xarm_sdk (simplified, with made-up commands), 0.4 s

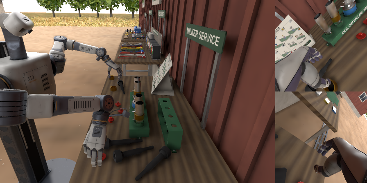R 540 -217 100, -11 -2 -99, 19 -98 0, 36, tips 15 21 125, 24 72 126, 6 72 125, -10 40 66, -22 39 59. L 329 555 145, 1 0 -100, -100 1 -1, 68, tips 15 -5 124, 21 -88 126, 4 -88 125, -13 -89 121, -28 -89 109. Base. Camera 797 -680 641, -20 88 -43, 97 22 1
right.set_servo_cartesian([539.8, -217.3, 99.8, -179.9, 6.4, 10.9])
right.set_gripper_position(320)
right.move_thumb(14.8, 21.3, 124.7)
right.move_index(23.9, 72.4, 125.8)
right.move_middle(5.9, 72.5, 124.8)
right.move_ring(-9.8, 40.3, 66.3)
right.move_little(-21.5, 39.4, 59.4)
left.set_servo_cartesian([328.5, 555.1, 144.9, -179.3, -0.2, -90.5])
left.set_gripper_position(599)
left.move_thumb(15.0, -5.4, 124.5)
left.move_index(21.2, -88.3, 125.8)
left.move_middle(3.5, -87.8, 125.2)
left.move_ring(-12.7, -88.8, 121.4)
left.move_little(-27.6, -89.1, 109.2)
base.move(0.0, 0.0, 0.0)

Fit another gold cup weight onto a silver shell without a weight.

right.set_servo_cartesian([540.0, -217.5, 99.7, -180.0, 6.4, 10.9])
right.move_thumb(14.9, 20.7, 123.9)
right.move_index(23.9, 72.3, 125.8)
right.move_middle(5.9, 72.4, 124.8)
right.move_ring(-9.8, 40.4, 66.4)
right.move_little(-21.3, 39.4, 59.5)
left.set_servo_cartesian([294.3, 605.9, 82.4, -180.0, -0.1, -90.4])
left.set_gripper_position(600)
left.move_thumb(15.1, -5.1, 124.5)
left.move_index(21.1, -88.4, 125.8)
left.move_middle(3.5, -87.7, 125.7)
left.move_little(-27.9, -91.1, 109.1)
